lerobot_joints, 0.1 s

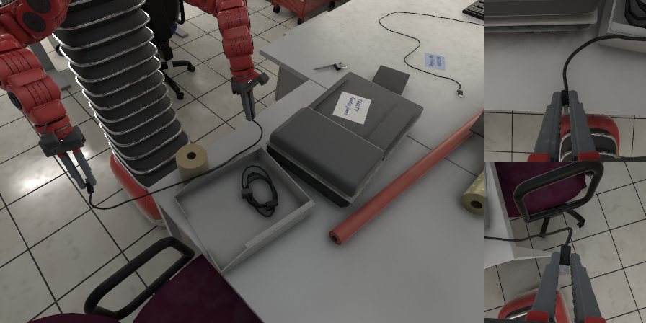R joints 42 1 36 37 72 -29 -144, 439 -355 120, 39 -10 -91, -37 -93 -6, 14. L joints -12 2 28 31 54 -35 -133, 519 150 79, 25 3 -97, 12 -99 1, 9. Torso joints 734. Camera 981 -352 730, -42 43 -80, 69 72 2
{"right_j1.pos": 41.8, "right_j2.pos": 1.5, "right_j3.pos": 35.9, "right_j4.pos": 36.7, "right_j5.pos": 72.4, "right_j6.pos": -28.7, "right_j7.pos": -143.9, "right_grip.pos": 18, "left_j1.pos": -12.1, "left_j2.pos": 2.5, "left_j3.pos": 28.4, "left_j4.pos": 31.0, "left_j5.pos": 54.2, "left_j6.pos": -34.7, "left_j7.pos": -133.5, "left_grip.pos": 12, "t1.pos": 734.4}

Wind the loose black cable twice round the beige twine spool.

{"right_j1.pos": 41.8, "right_j2.pos": 1.5, "right_j3.pos": 36.0, "right_j4.pos": 36.7, "right_j5.pos": 72.4, "right_j6.pos": -28.7, "right_j7.pos": -143.9, "right_grip.pos": 0, "left_j1.pos": -21.0, "left_j2.pos": 4.4, "left_j3.pos": 29.2, "left_j4.pos": 29.0, "left_j5.pos": 55.5, "left_j6.pos": -34.5, "left_j7.pos": -139.1, "left_grip.pos": 17, "t1.pos": 734.7}
